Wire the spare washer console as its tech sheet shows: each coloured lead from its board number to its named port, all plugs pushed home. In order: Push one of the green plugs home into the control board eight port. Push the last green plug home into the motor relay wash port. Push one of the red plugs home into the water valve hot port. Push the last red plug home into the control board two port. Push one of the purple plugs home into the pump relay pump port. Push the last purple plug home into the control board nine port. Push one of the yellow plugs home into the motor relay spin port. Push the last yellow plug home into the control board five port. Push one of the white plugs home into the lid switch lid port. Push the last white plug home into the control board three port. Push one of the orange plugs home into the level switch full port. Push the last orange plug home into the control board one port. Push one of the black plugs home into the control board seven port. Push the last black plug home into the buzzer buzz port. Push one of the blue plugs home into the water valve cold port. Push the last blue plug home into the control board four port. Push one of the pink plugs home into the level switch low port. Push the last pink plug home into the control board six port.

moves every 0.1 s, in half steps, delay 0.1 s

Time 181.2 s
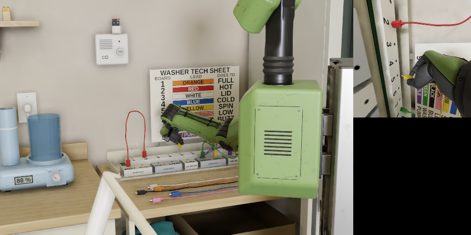C511 R499618720554567552430501571002t516534624i516558625m507544567r490542559e542590627

hold
hold
hold
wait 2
R498496499
R498488499503500499500
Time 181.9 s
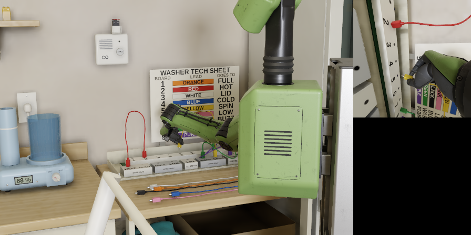C511 R499618720553567552430500571002t516534624i516558625m507544567r490542559e542590627

R498468499505498496500
R501454498508494493500
R501464498511488488500
R500490496514482483500
R500514496515476481500
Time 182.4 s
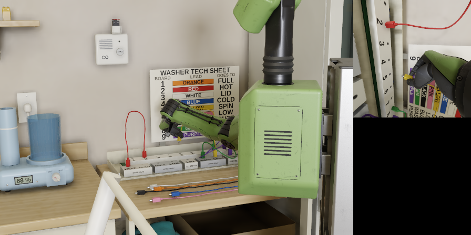C511 R498611720554560559426500567002t516534624i516558625m507544567r490542559e546590628

R500526496512476482500
R500536496509480487500
R498536495505484491500
R500526496
hold
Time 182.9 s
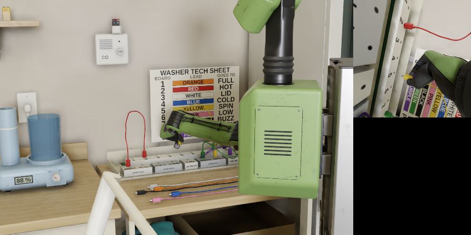C511 R498617719549548573415505553002t516534624i516558625m507544567r490542559e553592627

hold
hold
hold
R500500500
hold
hold
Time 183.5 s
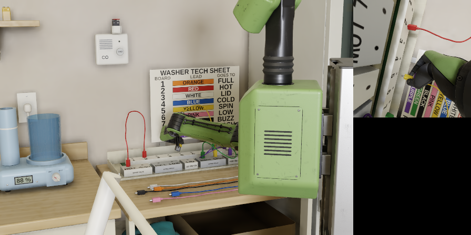C511 R498618719548548573415505553002t516534624i516558625m507544567r490542559e553593627

hold
R504504500506492501500
R506508501512484502500
R506510497511478504500
R502512492510478503500
R499514493504484502500
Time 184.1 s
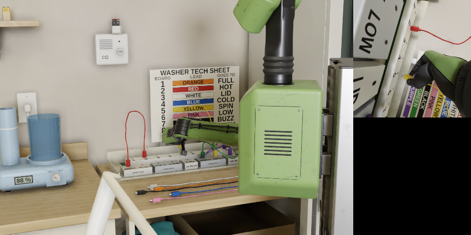C511 R499620719537543582409500541002t516534624i516558625m507544567r490542559e563590628

R499516497502490501500
R500516500500494500500
R500512500500494500500
R500510500500494500500
R502508501
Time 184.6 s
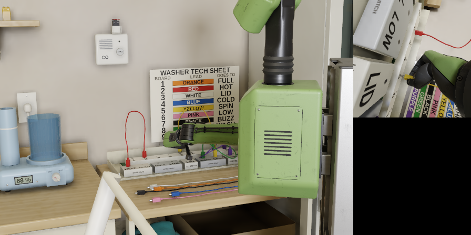C511 R499623719531543585406499534002t515534624i516558625m507544567r490542559e565589628

R503506499500496500500
Rt501506499i500495498
Rt502507498i501493497m500500499
Rt502508498i501492497m500500498r500501498
Rt502509497i501491497m500500497
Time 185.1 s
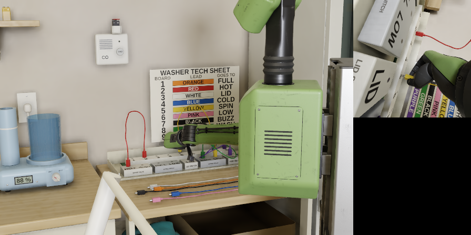C511 R499624719529543586405499533001t515535624i516558625m507544566r490542559e566589628

Rt502510497i501490497r500501498
Rm500501498
Ri502489496r500501499
Rt503513496i503486495
R502506501500498500500t504523491i505476489m500499501r500500501
R504510502t505532485i506469483m500499500r500499500
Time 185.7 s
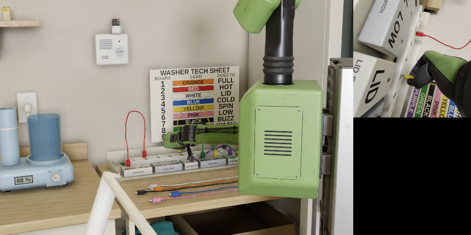C511 R499624719529543586405499532001t515535624i516558625m507545563r490543556e566589628

R506514501498496499500
R506514501i507468483r500500499
R505514503498498499500t507531485m500501499
hold
hold
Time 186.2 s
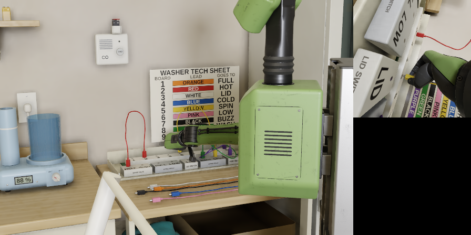C511 R499625719526542587404499529000t514537623i516558625m507545563r490543556e567588628

hold
R507514504498500499500
R509518505498498499500
R511520506498496499500
R512522507
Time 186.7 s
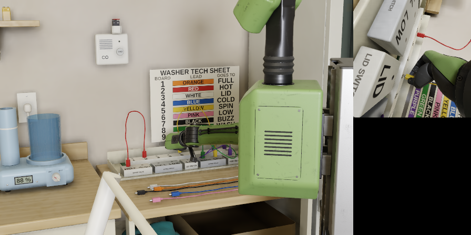C511 R499625719524542587404499527000t514537623i516558625m507545563r490543556e568587628

R511522501496498498500
R506520497496498498500
R507520499
R509518505498498499500
R510518508
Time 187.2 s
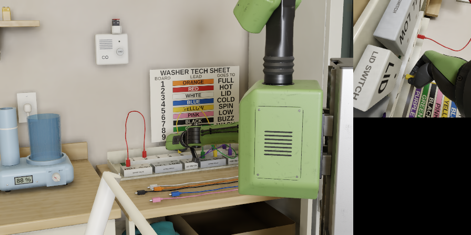C511 R499625718522542588403499524000t514538623i516559625m507545563r490543556e570586629

Rt508529486
R509518505498500499500
hold
hold
hold
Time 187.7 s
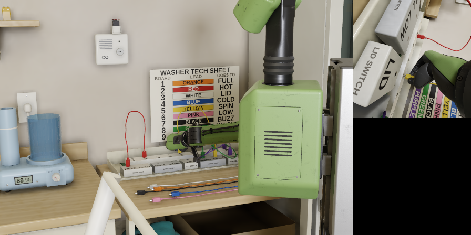C511 R500625719520542588403499523000t514537623i516559625m507545563r490543556e570585629

hold
hold
hold
hold
hold
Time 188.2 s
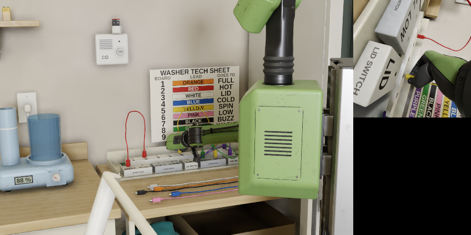C511 R500625719520542588403499523000t514537623i516559625m507545563r490543556e570585629

hold
R508520507
R508522507498500499500
R508522507t509529486
R508520507498500499500
R508518502499500497500
R505520498497500496500
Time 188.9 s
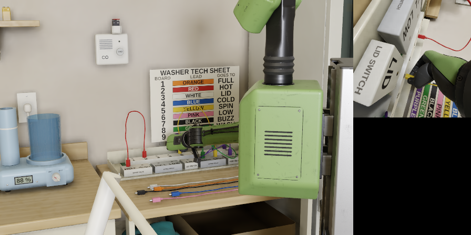C511 R500626719519542588402499522000t515537623i516558625m507545563r490543556e570586629

R505518503498500499500
R506518506
R508518507498500499500
hold
hold
